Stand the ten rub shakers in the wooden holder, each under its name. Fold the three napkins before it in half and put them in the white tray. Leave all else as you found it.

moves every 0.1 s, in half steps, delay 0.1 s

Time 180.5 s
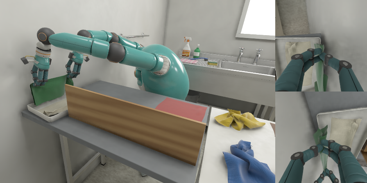C523 R407571470461591490576526441000t500497641i512507645m488507645e456526545 L381573433465594500423471557000t500504641i512494644m488494644e475532440

R505520496 L505520496
R510516493501500498500 L510516493501500498500
R515512489501498496500 L515514489502500497500
R522514486499498494500 L519514487502498494500
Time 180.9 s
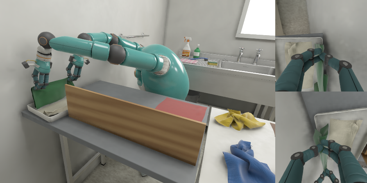C523 R408575469462592491577526441000t500497641i512507645m488507645e456528545 L383577432466594500422472556000t500504641i512494644m488494644e476533438

R521514488501500496500 L520516485503498492500
R522516486501500496500 L522516486503500492500
R523518485501498496500 L523518485502500494500
R523520485499498494500 L523520485502500494500
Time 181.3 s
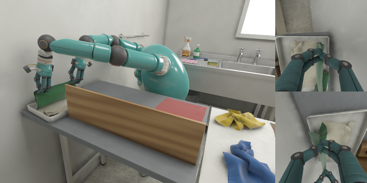C523 R413579466465593490578523442000t500497641i512507645m488507645e458530542 L387581429471596502421475555000t500504641i512494644m488494644e478535436

R523524485499498494500 L523524485503500492500
R523528485501500496500 L523528485503500492500
R523530485501500496500 L523530485503498492500
R526530484499498494500 L523530485503498492500
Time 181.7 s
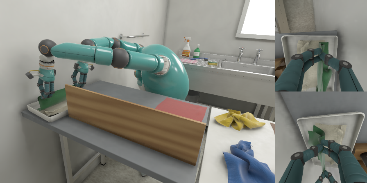C523 R418584462469595490579520443000t500497641i512507645m488507645e460534539 L393586425476597504419478555000t500504641i512494644m488494644e480536433

R522528486499498494500 L520528485500500493500
R521526488501500496500 L519526487500500493500
R518524488501500496500 L519526487502500494500
R518524488 L516526487502500497500
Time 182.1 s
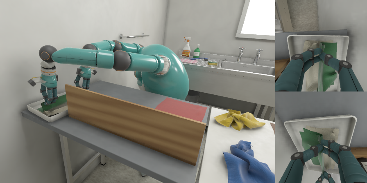C523 R423590459472596490580517443000t500497641i512507645m488507645e462538536 L397593422481598505418482554000t500504641i512494644m488494644e482539430

R515524489500498497500 L515524489502500497500
R514522490501498496500 L514522490501500496500
R510518493 L512516494501500496500
R509512494 L509512494
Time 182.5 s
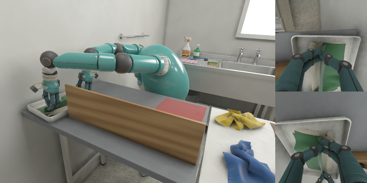C523 R426595457475596490582515444000t500497641i512507645m488507645e465542534 L401598420484599506417483554000t500504642i512494644m488494644e484541428

R505506496 L505508496501500498500
hold
hold
hold
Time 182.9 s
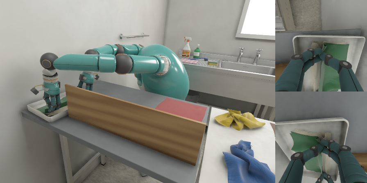C523 R427596456475596490582515444000t500497641i512507645m488507645e467544533 L402599419485599506417484554000t500504642i512494644m488494644e484542428

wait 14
Rt500514492i500486493m500486493 Lt500485492i500513494m500513494
R503500500500500497500t500508496i500490496m500490496 L503498500498500499500t500491495i500509496m500509496
R504498498t500497501i500500499m500500499 L504498498t500503501i500499500m500499500
R505498496t500487504i500509501m500509502 L505498496t500513504i500491502m500491502
R507498497i500508501m500508502 L505498496
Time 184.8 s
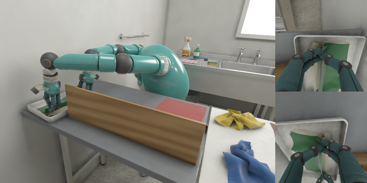C523 R427596456477597490582514444000t500495642i512508645m488508645e468544532 L402599419485599506417485554000t500505642i512493645m488493645e485541428

R507496497498500499500t500484504i500512502m500512502 L505498496500500497500t500514503i500488502m500488502
R504494498t500493501i500505501m500505501 L504496498t500506501i500494501m500494501
R504492498498500499500t500495500i500505500m500505500 L504494498498500499500t500505500i500495500m500495500
R507488497500498497500t500497500i500503500m500503500 L507490497498500499500t500503500i500496500m500497500
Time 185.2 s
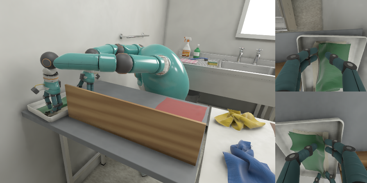C523 R429595456477597489582513444020t500480646i512518647m488518647e467543532 L403598419487599505417486554020t500519646i512482647m488482647e485541427

R506484499498498496500i500503500 L507484497498500496500i500497500m500497500
R504482501t500497500i500503500m500503500 L504480498t500503500i500497500m500497500
R502476504 L499476502
R503472507t500498500i500503500m500503500 L499472504499500502500t500503500i500497500m500497500
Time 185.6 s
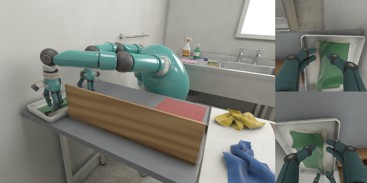C523 R430592456479597488582511444026t500477646i512521647m488521647e466541533 L404594418488599504417488554026t500522646i512479647m488479647e485540428

R497466510502502501500e491466513 L497466508498500503500i500498500
R497462515t500498500i500503500m500503500e494462515 L496460509497500505500t500502500i500498500m500497500
R496462517500500503500e488464514 L494462513497500505500
R498472516502500501500t500498500 L497474510496500502500t500501500i500498500
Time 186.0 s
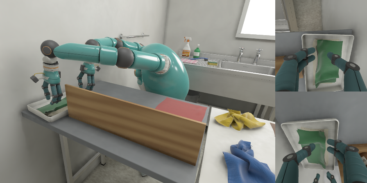C523 R430584458478597489582512444031t500475646i512524647m488524647e465534536 L404587420486599502417487554032t500525646i512476647m488476647e486535428

R495466511 L494464508t500501500
R499482509502500501500 L497480505499500502500i500499500e501484506
hold
R500498500 L500498500
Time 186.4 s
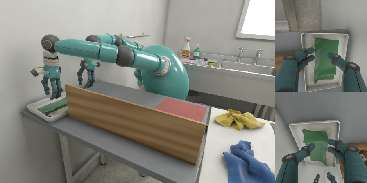C523 R429579461477597489582513444034t500474646i512525647m488525647e463530538 L402581421484599500417486555034t500526646i512475647m488475647e486533429

hold
hold
R490504500498500499500
R480510500495500497500
R468518500492498494500
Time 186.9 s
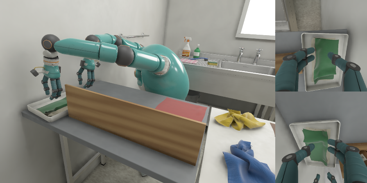C523 R428579461477597489582513444034t500474646i512525647m488525647e463530538 L403581421484599501417486555034t500526646i512475647m488475647e486533429

R458522500490498493500
R453526501489498495500
R454530502489498495500
R463530501492498494500
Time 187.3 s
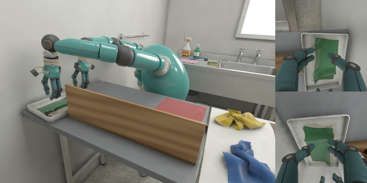C523 R420584460481597482583506444034t500474646i512525647m488525647e458534540 L403581421484599501417486555034t500526646i512475647m488475647e486533429

R470528501495498497500
R481526499
R490524500
R494524501
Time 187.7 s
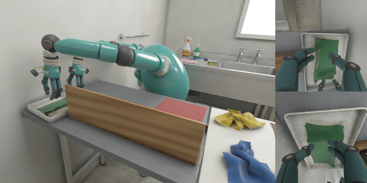C523 R414590460485596478584501445034t500474646i512525647m488525647e457541539 L403581421484599501417486555034t500526646i512475647m488475647e486533429

R494524501
R498522503
R504520505
R505516511498500499500
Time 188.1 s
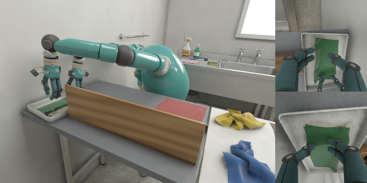C523 R413595461484596478584501445034t500474646i512525647m488525647e455543540 L403581421484599501417486555034t500526646i512475647m488475647e486533429

R506514512
R508508516
R512502518t500499500i500501500m500501500
R513488519e484470526 Le500498500
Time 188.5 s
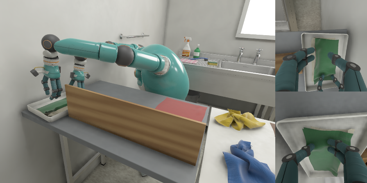C523 R414598463485596477584500445034t500474646i512525647m488525647e449541547 L403581421484599501417486555034t500526646i512475647m488475647e486533429

R513478516503498500500i500502500m500502500
R515464513507498497500t500499500
R516458509508500496500t500499500
R513462506507500497500t500499500
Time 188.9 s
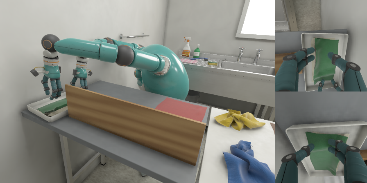C523 R417594467485597479584501446036t500473646i512526647m488526647e447535551 L403581421484599501417486555034t500526646i512475647m488475647e486533429

R511474505
R505486503
R502494501501500498500
hold
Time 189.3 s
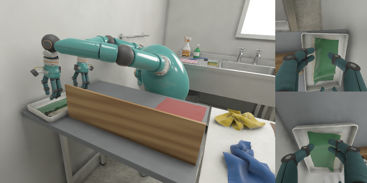C523 R419587468486597482584502446037t500472646i512527647m488527647e448532551 L403581421484599501417486555034t500526646i512475647m488475647e486533429

hold
R506498502503500500500t500499500 L499496509t500501500m500499500
R515492503504498501500i500501500m500501500 L497490518500498497500i500499500m500498500
R525484506507498500500 L499486526498496496500
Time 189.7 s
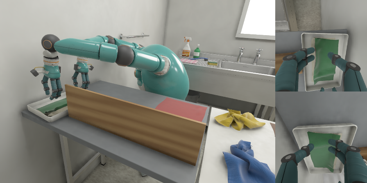C523 R420587468487598483584502446038t500472646i512527647m488527647e449532550 L402581422484599501417486554034t500526646i512475647m488475647e486532429

R534478507508496499500t500498500i500502500m500502500 L502484531499496494500t500502500i500497500m500498500
R541476507511496498500 L509484536500496493500
R543474509514496498500t500498500i500502500m500502500 L512484538500494493500t500503500i500497500m500497500
R543476509514496498500e525478486 L515484538500494493500m500498500
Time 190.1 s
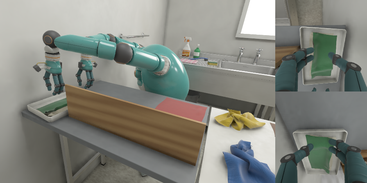C523 R427583470488599489586505449041t500470646i512528647m488528647e451528549 L403578428488599500415490552038t500528646i512473647m488473647e484530431

R540478506511496498500 L517486539502496494500t500502500i500498500m500498500
R528482505508498499500 L514490532502496494500
R519490504506498499500 L509492521501496496500t500501500
R509494501 L505496511
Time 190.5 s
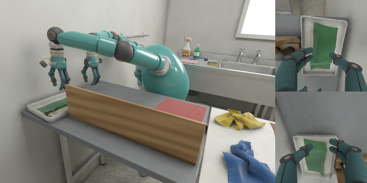C523 R435578472490599497587508451043t500469646i512529647m488529647e455524547 L407575436493600500413494549042t500530646i512471647m488471647e485528432

hold
R500500500
hold
B499500500
B493500500
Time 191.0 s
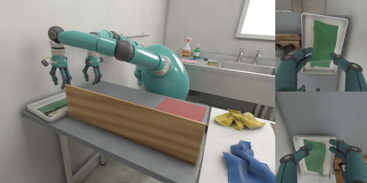C523 R436577472490599498587508452043t500469646i512529647m488529647e456524546 L407574438494600500412495548043t500531646i512470647m488471647e485528432

B483500500
L504496501500500500500 B470501500
B458502500
L506496502 B449502499
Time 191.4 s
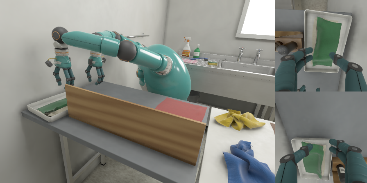C523 R442578474490599498587508452043t500469646i512529647m488529647e462524548 L413575439494600500412495548043t500531646i512470647m488471647e491528434

B443502499
R502500501 B438502499
B436502500
B437502500
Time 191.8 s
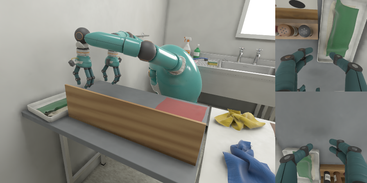C523 R467578479490599498587508452043t500469646i512529647m488529647e486524553 L437574445494600500412495548043t500531646i512470647m488471647e515528439

B440501499
B446501499
B454501500
B464502500
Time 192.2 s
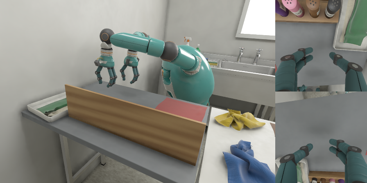C523 R493577485489599498587508452043t500469646i512529647m488529647e512524560 L463574451494600500413495548043t500531646i512470647m488471647e540528445

R497502498501500498500 B476501500
B488500500
B495502500
B493506500
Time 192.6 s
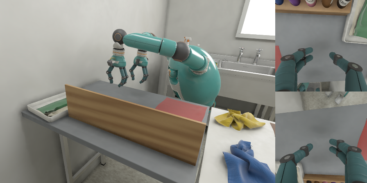C523 R505577488490599499587508452043t500469646i512529647m488529647e524524562 L475574453494600500413495548043t500531646i512470647m488471647e552528448

B485511500
B477517500
B469522500
B463526501
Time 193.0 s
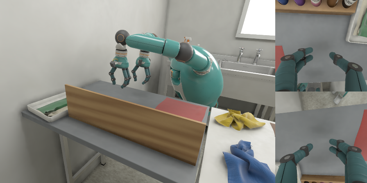C523 R510578485490600499587508452043t500469646i512529647m488529647e530524559 L481574451494600500413495548043t500531646i512470647m488471647e558528445

B458530501
B455533501
B452534500
R500500500 B451535501
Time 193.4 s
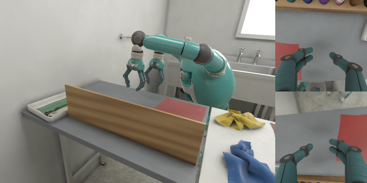C523 R531578476490600499587508452043t500469646i512529647m488529647e550524550 L501574442494600500412495548043t500531646i512470647m488471647e579528437

B450536501
B452535501
B454533500
B458531500
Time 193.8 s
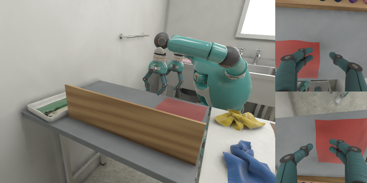C523 R556578466490599499587508452043t500469646i512529647m488529647e575524541 L527574432494600500412495548043t500531646i512470647m488471647e604528427

B462527501
B468523501
B475518500
B482513500
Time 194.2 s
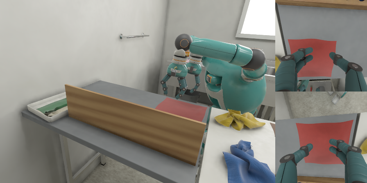C523 R576577459490599499587508452043t500469646i512529647m488529647e595524533 L547574424494600500412495548043t500531646i512470647m488470647e624528419

B489508500
hold
hold
hold
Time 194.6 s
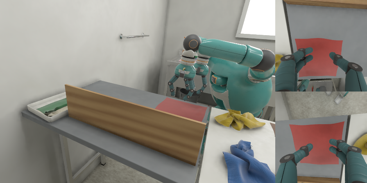C523 R582577456490599499587508452043t500469646i512529647m488529647e601524530 L553574422494600500412495548043t500531646i512470647m488471647e630528417

hold
hold
hold
hold
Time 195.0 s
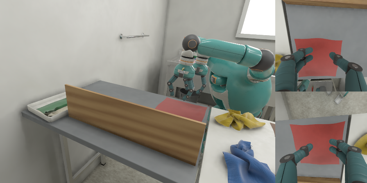C523 R581578456490600499587508452043t500469646i512529647m488529647e600524531 L552574422494600500412495548043t500531646i512470647m488471647e629528417

R499504502 L500506500
R498510503501500498500 L500512500
R495518507500500497500 L500524500500500497500
R496526509499500494500t500499500i500501500m500501500 L500532500t500501500i500499500m500499500
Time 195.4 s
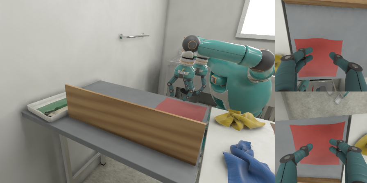C523 R581579457491600499587508452043t500469646i512529647m488529647e600525531 L552575422494600500412495548043t500531646i512470647m488471647e630528416

R494532513499500494500 L500540500501500496500
R491536513499500494500 L500546497499500494500
R491540513500500493500 L500550497
R491542516500500493500 L501552498498500496500
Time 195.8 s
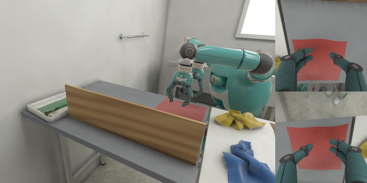C523 R580585459494600498588504452044t500469646i512530647m488530647e596528534 L552584422497600499412498548044t500531646i512470647m488470647e628532416

R492540514500500493500 L501550498499500494500
R494536513500500493500e486514512 L500548500501500496500
R494532513 L500542500501500496500
R495528511501500496500 L500534500
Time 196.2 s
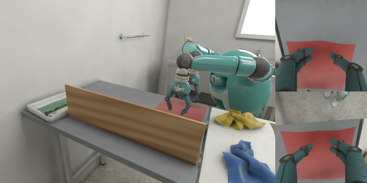C523 R578594462500600498588499452045t500468646i512530647m488530647e591532536 L553595421501600499412501548045t500532646i512470647m488470647e627536416

R497522508 L500526500
R497514505 L500518500498500499500
hold
hold
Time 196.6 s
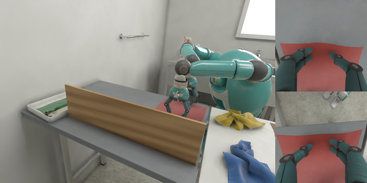C523 R577599464502600499588498452045t500468646i512530647m488530647e589534538 L553601421502600498412503548045t500532646i512470647m488470647e626539416

R500500500
hold
R500502500 L500502500
R500506500 L501506498
R500512500500500497500 L501512498
R500516500 L498516499503500500500
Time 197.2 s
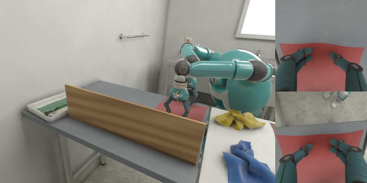C523 R577599464502600499588498452045t500468646i512530647m488530647e589535538 L553602421502600498412503548045t500532646i512470647m488470647e626539416

R500514500 L498516499
R501510498 L500508500
hold
Lt500501500
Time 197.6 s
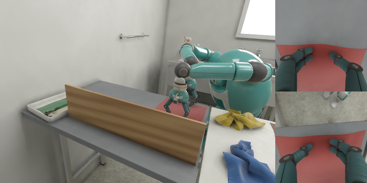C523 R577601464503600498588497452045t500469645i512530647m488530647e589536538 L553603421502600499412502548044t500531645i512469647m488470647e626540416

Rt500499500 Lm500499500
Rt500501500i500499500m500499500 Lt500499500m500501500
Li500501500
R500508500t500504499i500497499m500496499 Lt500494499i500505499m500505499
Rt500513497i500490498m500489498 Lt500485496i500512497m500512497
Rt500522493i500483495m500482495 Lt500476492i500519495m500519495
Rt500527491i500480494m500480494 L500506500498500499500t500475490i500521494m500519494
